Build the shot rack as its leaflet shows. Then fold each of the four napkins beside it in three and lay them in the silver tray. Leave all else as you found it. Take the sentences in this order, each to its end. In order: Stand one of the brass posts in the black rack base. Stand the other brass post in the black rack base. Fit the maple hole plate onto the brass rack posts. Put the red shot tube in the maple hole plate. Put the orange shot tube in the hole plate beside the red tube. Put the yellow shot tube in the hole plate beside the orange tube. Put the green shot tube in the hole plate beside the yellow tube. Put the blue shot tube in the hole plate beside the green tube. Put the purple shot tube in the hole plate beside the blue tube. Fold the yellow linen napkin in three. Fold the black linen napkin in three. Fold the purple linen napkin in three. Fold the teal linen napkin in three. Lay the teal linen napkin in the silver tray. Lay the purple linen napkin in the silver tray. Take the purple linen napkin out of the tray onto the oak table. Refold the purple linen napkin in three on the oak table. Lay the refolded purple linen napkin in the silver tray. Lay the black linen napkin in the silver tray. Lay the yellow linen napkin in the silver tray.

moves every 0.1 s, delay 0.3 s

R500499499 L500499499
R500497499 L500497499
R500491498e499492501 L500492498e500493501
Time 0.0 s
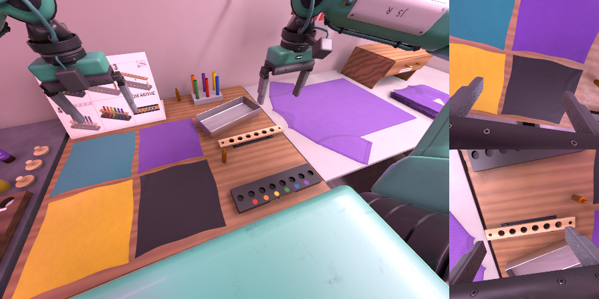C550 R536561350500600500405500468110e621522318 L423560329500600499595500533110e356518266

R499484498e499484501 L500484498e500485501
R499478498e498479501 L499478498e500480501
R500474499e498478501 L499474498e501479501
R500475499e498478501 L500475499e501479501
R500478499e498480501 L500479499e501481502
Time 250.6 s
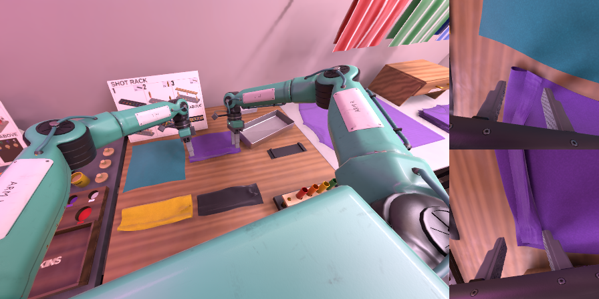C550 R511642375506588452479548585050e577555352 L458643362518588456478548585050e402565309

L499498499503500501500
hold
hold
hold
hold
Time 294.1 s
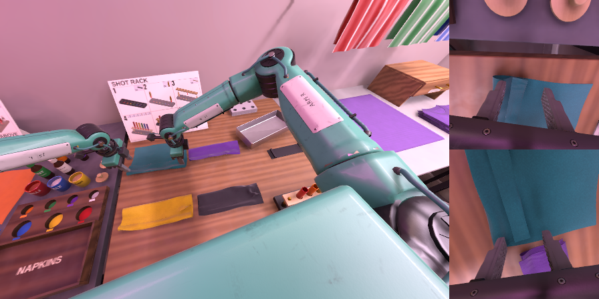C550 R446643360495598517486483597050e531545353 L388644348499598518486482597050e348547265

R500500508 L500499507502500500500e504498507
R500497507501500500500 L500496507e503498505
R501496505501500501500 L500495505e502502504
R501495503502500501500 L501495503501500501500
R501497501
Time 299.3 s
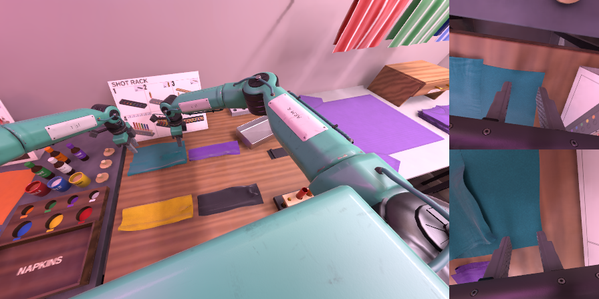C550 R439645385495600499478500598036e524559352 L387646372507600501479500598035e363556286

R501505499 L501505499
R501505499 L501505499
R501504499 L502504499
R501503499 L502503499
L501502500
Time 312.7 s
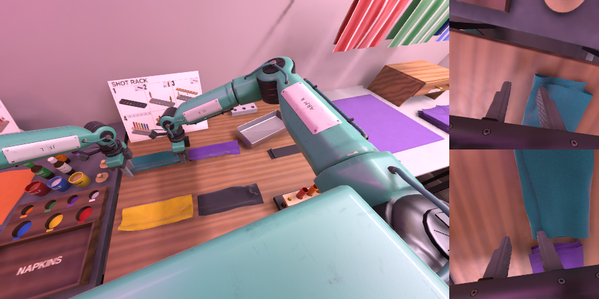C550 R449642355501599488479512597036e533550354 L394644339505599489471512595036e351548270

R498494504501517499500 L502493505500484501500e504495505
R498496504501517499500 L501495505500484502500
R498497503501516499500 L501496505501483502500
R498498503501516499500e493495498 L501497504501483501500
R497498503501516499500 L501498504501484501500
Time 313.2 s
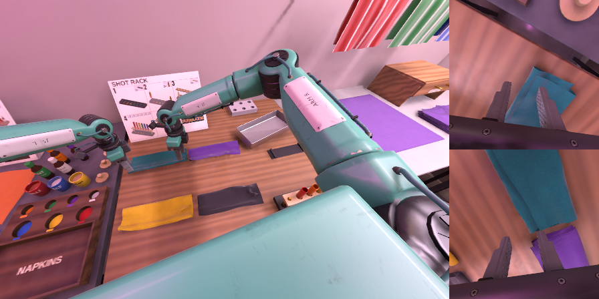C550 R447637357499599490507510599036e533546354 L394638342506599492445510583036e351544270

R497498504501516499500 L501498505501484501500
R498499504501516499500 L502498505500484502500
R499499504501516499500 L502498505500484502500
R499499503502516499500 L502499505501484501500
R498500503502516499500 L501499505501484501500
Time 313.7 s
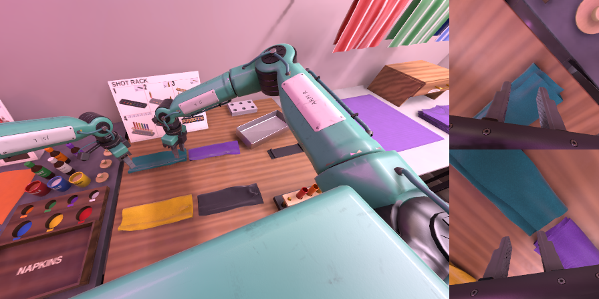C550 R445636360499600492537508592036e531543353 L394637345506600495422508562036e352543271

R497500503501516499500 L501499504501484501500
R498500504501517499500 L501499505501484502500e506498508
R498500504501517499500 L501499505500483502500e506496507
R498500503501516499500 L502499505500483501500e506499508
R498500503501516499500 L502499505501484501500e505500507
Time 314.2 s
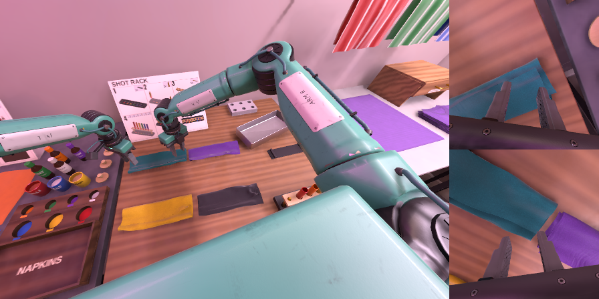C550 R444636362498600495564505577036e528542352 L395637348504600497407505536036e354542273

R498500503502516499500 L501500504501484501500e505500507
R498501504502516499500 L501500504501484501500
R498501504501516499500 L501500505501484502500
R498501503501516499500 L501500505500485502500
R499501502501514499500 L502500504500486501500
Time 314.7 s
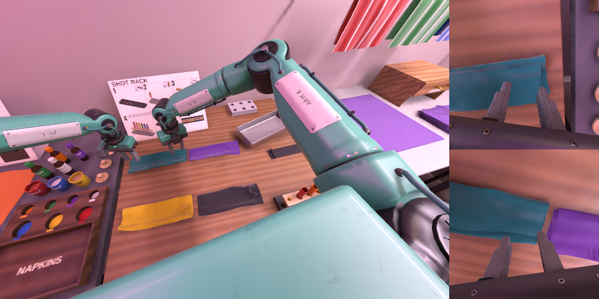C550 R442637364499600498585502553036e525540351 L395637351503600499400503505036e356540275

R499501502501511500500 L501500503501489501500
R500500501501508500500 L501500502501492501500
R501499500
R501499500500501500500
hold
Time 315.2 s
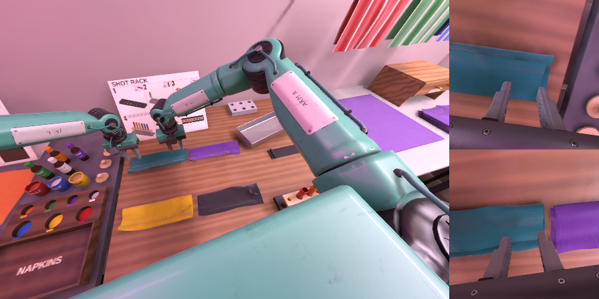C550 R441638366500600500595500530036e522540350 L395638353501600500402501480036e358540278

R501499499
hold
R501501499 L501501499
R501504499 L501504498
R502508498 L500508498
R502511498 L500511498
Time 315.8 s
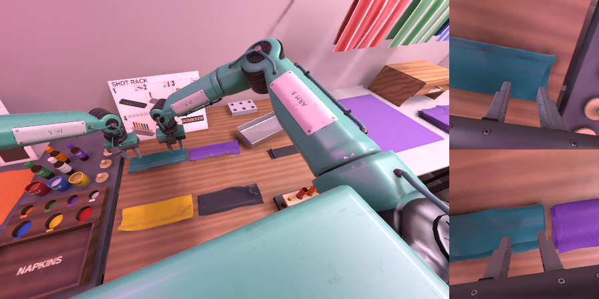C550 R440638367500600500597500525036e522540350 L395638354500600501403500475036e358540278

R501513499 L500513498
R501513500 L501513499e500514503
R502512499 L501512499e499517502
R501511499 L500512499e500517503
R501509499 L501509499e500513502
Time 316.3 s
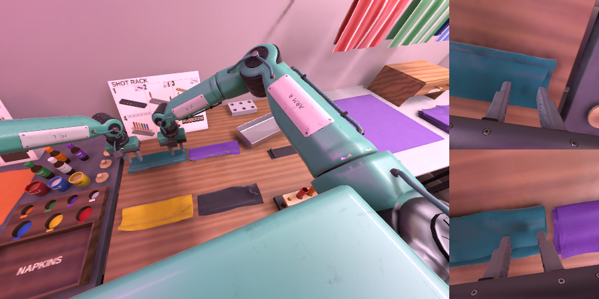C550 R440643366500600500597500525036e521543350 L394644353500600500403500475036e358542279

R501506499 L501505499e502508504
L501502499
hold
hold
hold
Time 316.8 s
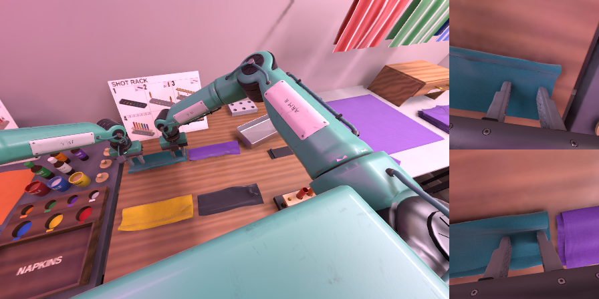C550 R440648366500600500597500525036e520546350 L394649353500600500403500475036e357548279

R500501499500500500496 L503501500500500500496
R499501498 L504501500
R498501498499500500496 L505501500500500500496
R497501498 L505501500
R497501498500500501496 L505501500500500500496
R498501498 L505501500
